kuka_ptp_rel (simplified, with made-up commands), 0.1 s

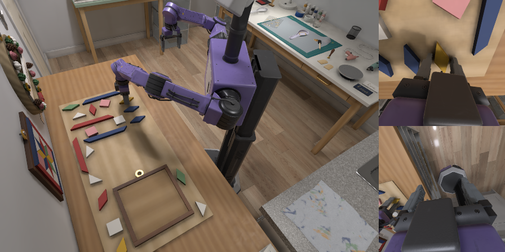R joints 143 104 58 132 36 146 -144, 330 -390 187, 0 0 -100, -88 -47 0, 94. L joints 100 -16 50 47 -29 -81 90, 557 -88 27, 0 0 -100, 27 -96 0, 47. Torso joints 751. Base. Camera 247 828 934, -4 -64 -77, -100 -2 7

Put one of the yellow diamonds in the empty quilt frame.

L: PTP_REL {A1 0.21, A2 0.12, A3 -0.01, A4 0.31, A5 0.02, A6 0.10, A7 0.06}
L: GRIP(0.1)
